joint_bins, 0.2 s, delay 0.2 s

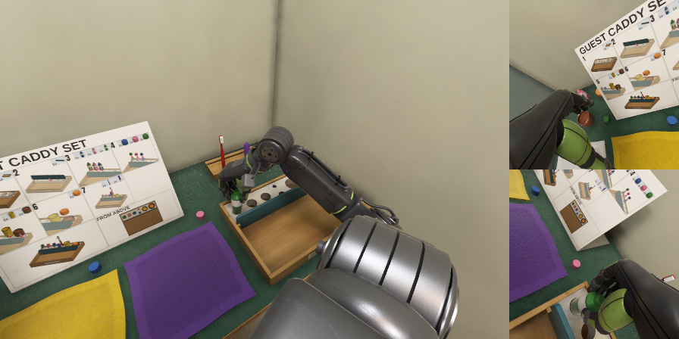R joints -5 48 23 125 58 -87 0, 386 -382 102, 0 -2 -100, 97 23 -1, 25, tips 15 26 124, 21 65 125, 4 67 125, -12 61 121, -28 63 109. L joints 58 2 -24 97 11 -115 26, 557 90 238, 0 0 -100, -100 0 0, 96, tips 15 12 123, 21 -106 124, 4 -106 125, -13 -107 122, -28 -104 102. Torso joints 395. Base. Head -52 40. Camera 74 -69 573, 47 -60 -64, -79 -62 0

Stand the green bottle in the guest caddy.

126 126 128 127 127 130 126 26 128 128 128 128 128 128 129 127 128 128 128 128 128 128 128 128 128 128 128 128 128 128 255 128 128 128 128 128 128 128 128 128 128 128 128 128 128 128 128 128 128 128 128 128
